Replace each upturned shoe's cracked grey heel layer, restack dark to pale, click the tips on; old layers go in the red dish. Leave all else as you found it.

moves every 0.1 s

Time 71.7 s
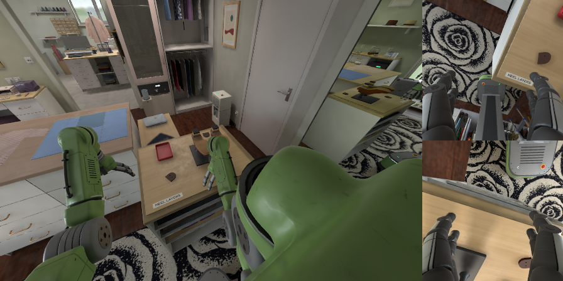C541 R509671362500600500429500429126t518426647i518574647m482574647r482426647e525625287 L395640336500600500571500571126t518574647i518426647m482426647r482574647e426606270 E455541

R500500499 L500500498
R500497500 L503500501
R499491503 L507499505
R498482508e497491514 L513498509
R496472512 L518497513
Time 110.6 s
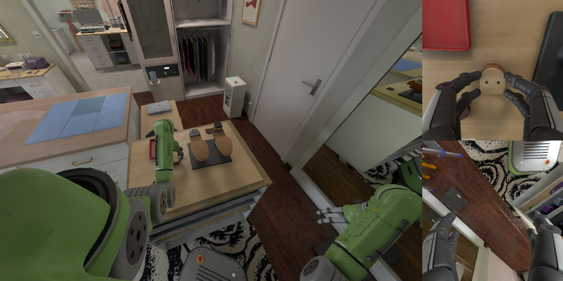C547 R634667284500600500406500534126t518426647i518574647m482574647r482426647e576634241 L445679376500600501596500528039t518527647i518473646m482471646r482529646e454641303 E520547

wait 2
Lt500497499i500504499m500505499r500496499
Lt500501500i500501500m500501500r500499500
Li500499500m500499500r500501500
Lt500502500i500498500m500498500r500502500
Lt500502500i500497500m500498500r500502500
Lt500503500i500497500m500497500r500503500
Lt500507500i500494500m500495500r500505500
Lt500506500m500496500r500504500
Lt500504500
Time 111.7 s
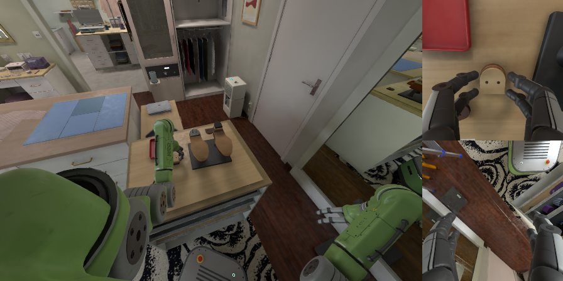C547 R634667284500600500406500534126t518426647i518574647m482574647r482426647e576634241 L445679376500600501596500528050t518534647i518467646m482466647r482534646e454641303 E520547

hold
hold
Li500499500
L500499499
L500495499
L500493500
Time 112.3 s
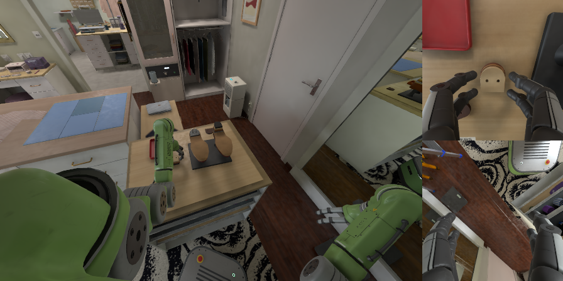C547 R634667284500600500406500534126t518426647i518574647m482574647r482426647e576634241 L446678376500600501596500528055t518536647i518464646m482464647r482536646e454641303 E520547

L500493500
L500495500
hold
hold
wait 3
L499501500
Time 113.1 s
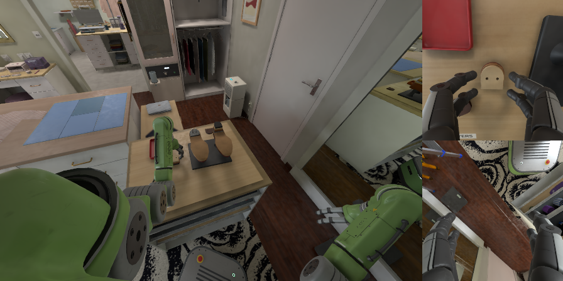C547 R634667284500600500406500534126t518426647i518574647m482574647r482426647e576634241 L446675376500600501596500528055t518536647i518464646m482464647r482536646e454640304 E520547

L499500503
L499498506
L500496509
L500494511
L499491512500501500500
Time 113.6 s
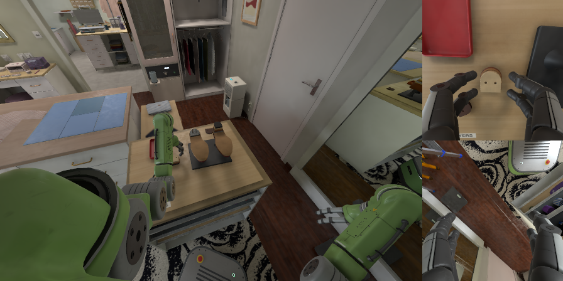C547 R634667284500600500406500534126t518426647i518574647m482574647r482426647e576634241 L445672381500600500596500527055t518536647i518464646m482464647r482536646e453638307 E520547

L499488512
L499486512
L500484511
L500482509
L500481507500501500500
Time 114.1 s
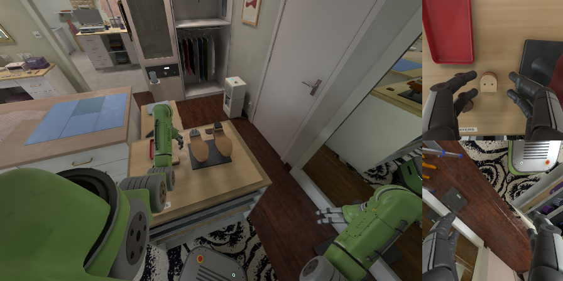C547 R634669284500600500406500534126t518426647i518574647m482574647r482426647e576635241 L445664387500600500596500527055t518536647i518464646m482464647r482536646e453632314 E520547

L500481504
L501483502
L501485501
L500488500
L500491499
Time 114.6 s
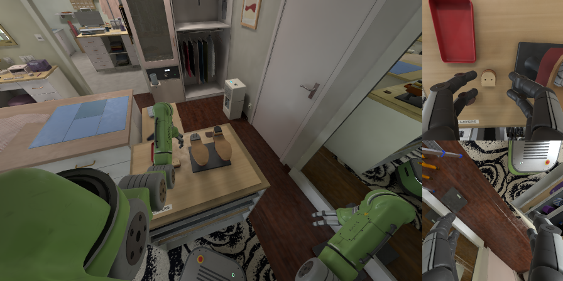C547 R634677284500600500406500534126t518426647i518574647m482574647r482426647e575640240 L446663388500600500597500526055t518536647i518464646m482464647r482536646e453630316 E520547

L500496499
hold
hold
L500501499
hold
Lt500502500i500498500m500498500r500502500
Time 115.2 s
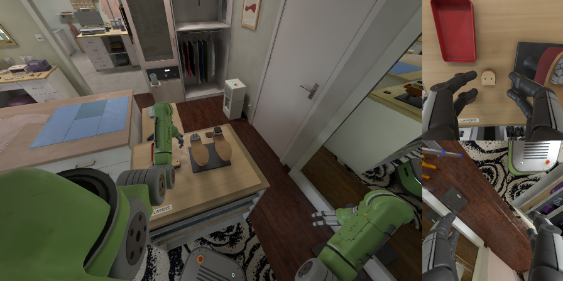C547 R634677284500600500406500534126t518426647i518574647m482574647r482426647e575640240 L446663388500600500597500526055t518536647i518464646m482464647r482536646e453629316 E520547

Re503503503 L502498503t500506500i500494500m500494500r500506500e501507507
Re504504503 L506494508t500505500e502504512
Re503501503 L511488515499501500500m500496500r500504500e504495520
L517481521
Re502498502 L523476524e510478530
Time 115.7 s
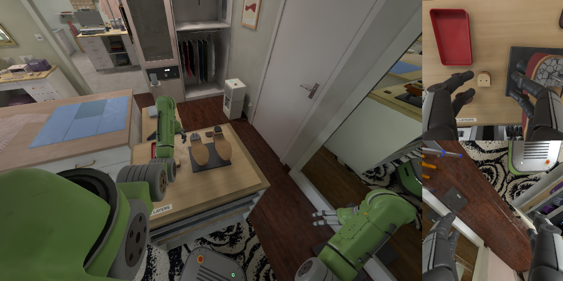C547 R634676284500600500406500534126t518426647i518574647m482574647r482426647e576641240 L449658393500600500597500525066t518541647i518459646m482459647r482541646e455623322 E520547

Re502498502 L529474524e514469527
Re502498502 L533479519500501500500e517475523
L534487514e518485517
L534496507e519493511
L533498503e518496507
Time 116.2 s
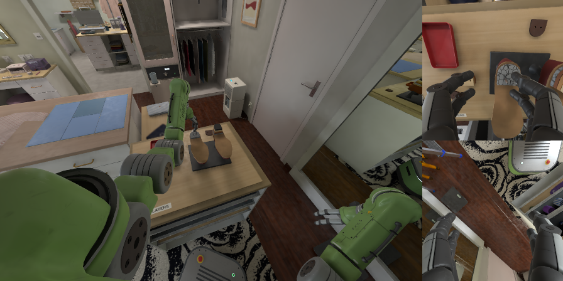C547 R634672284500600500406500534126t518426647i518574647m482574647r482426647e576638240 L466643403500600499597500524066t518541647i518459646m482459647r482541646e464609331 E520547

L526499500
L518500499e510497503
L509501499e504464491
Le501464491
Le500463491
